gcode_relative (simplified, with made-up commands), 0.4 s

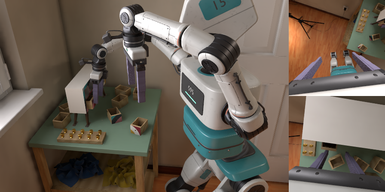R 475 -431 900, 12 -5 -99, -43 -91 -1, 70. L 372 28 1162, 0 0 -100, 0 -100 0, 128. Base. Camera 568 879 1630, -22 -84 -49, -96 27 -4

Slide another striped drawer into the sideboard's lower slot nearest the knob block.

T1 G91 G1 X26.1 Y-11.6 Z-0.3
